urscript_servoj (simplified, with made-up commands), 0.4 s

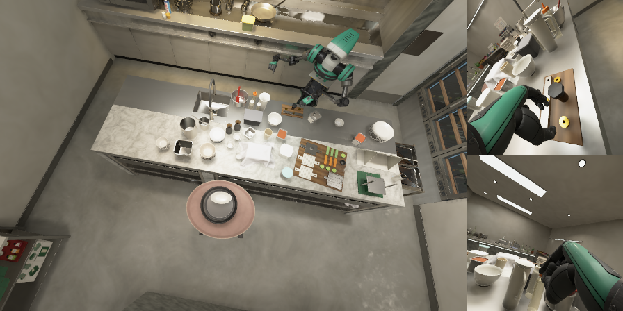R joints 5 38 31 106 94 -48 -26, 517 -398 284, 68 48 -55, 63 1 78, 0, tips 21 44 80, 18 48 125, 6 43 75, -10 40 66, -22 39 60. L joints 49 38 -50 114 44 -79 29, 478 66 116, 0 0 -100, -88 48 0, 42, tips 15 -19 124, 23 -75 125, 7 -75 125, -10 -40 66, -21 -39 60. Torso joints 364. Base. Camera 2076 363 1925, -30 -22 -93, -69 73 5
right: servoj([0.0798, 0.6700, 0.5365, 1.8488, 1.6319, -0.8413, -0.4528])
right: rq_move(255)
right: set_thumb([0.021, 0.044, 0.080])
right: set_index([0.018, 0.048, 0.125])
right: set_middle([0.006, 0.043, 0.075])
right: set_ring([-0.010, 0.040, 0.066])
right: set_little([-0.022, 0.039, 0.060])
left: servoj([0.8513, 0.6609, -0.8722, 1.9879, 0.7749, -1.3707, 0.5038])
left: rq_move(145)
left: set_thumb([0.015, -0.019, 0.124])
left: set_index([0.023, -0.075, 0.125])
left: set_middle([0.007, -0.075, 0.125])
left: set_ring([-0.010, -0.040, 0.066])
left: set_little([-0.021, -0.039, 0.060])
set_torso([0.364])
set_base([0.000, 0.000, 0.0000])

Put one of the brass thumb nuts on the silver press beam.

right: set_index([0.017, 0.047, 0.125])
right: set_middle([0.007, 0.044, 0.074])
right: set_ring([-0.010, 0.040, 0.067])
left: servoj([0.7623, 0.6692, -0.9144, 1.9487, 0.6989, -1.2558, 0.4872])
left: rq_move(144)
left: set_thumb([0.015, -0.018, 0.124])
left: set_ring([-0.010, -0.040, 0.065])
set_base([0.000, 0.000, -0.0003])
